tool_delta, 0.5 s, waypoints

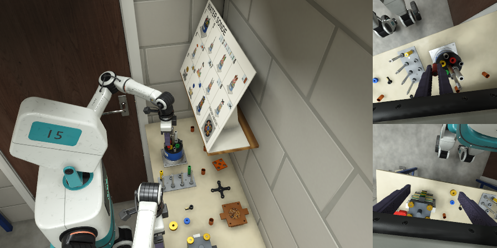R -98 992 436, 0 100 0, -25 0 97, 128. L -83 1073 921, 0 100 0, -3 0 100, 14. Base. Camera 1254, 0 72 70, 100 -1 0

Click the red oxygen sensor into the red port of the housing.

R500500500500500500500 L501560483499501489486 B500500500
